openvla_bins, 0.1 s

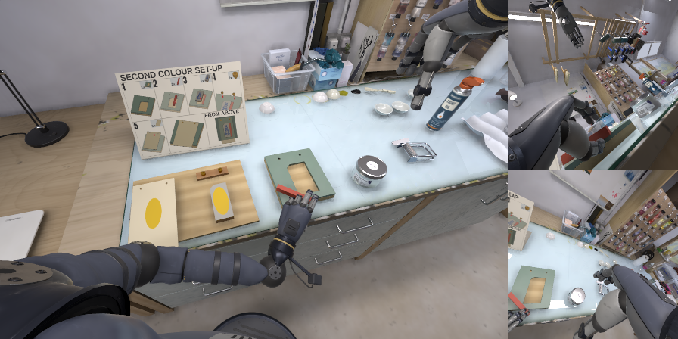R 272 -149 377, 0 64 77, 26 -75 61, 96, tips 15 -12 123, 21 106 124, 4 106 125, -13 107 122, -28 104 102. L 163 101 650, 44 -36 82, -20 85 48, 35, tips 15 -21 124, 23 -72 126, 7 -72 125, -10 -40 66, -21 -39 59. Base. Camera 619, 0 -64 -77

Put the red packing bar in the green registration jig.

128 128 128 128 128 128 255 128 128 128 128 128 128 128 128 128 128 128 128 128 128 128 127 125 125 116 122 133 74 128 126 127 128 129 127 128 128 128 128 128 128 128 128 128 128 128 128
